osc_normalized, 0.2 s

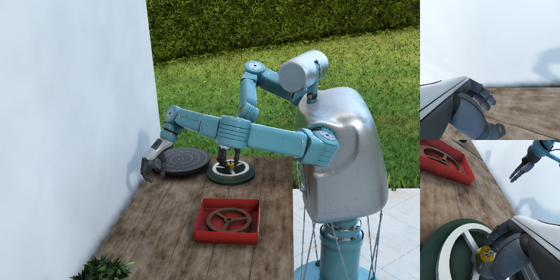R 451 -14 48, 0 0 -100, 77 64 0, 26, tips 15 25 124, 24 66 125, 6 66 125. L 676 253 128, 0 0 -100, -67 -75 0, 38, tips 15 -21 125, 24 -73 125, 6 -73 125. Base. Camera 208 1506 800, 19 -90 -38, -98 -18 -6

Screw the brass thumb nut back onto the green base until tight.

[-0.002, 0.001, 0.000, 0.000, 0.000, -0.161, 0.82, 0.007, 0.091, -0.039, 0.000, -0.042, -0.017, 0.000, -0.047, -0.019, 0.000, 0.000, 0.000, 0.000, 0.000, 0.000, 0.21, 0.000, 0.000, 0.000, 0.000, 0.000, 0.000, 0.000, 0.000, 0.000, 0.000, 0.000, 0.000]
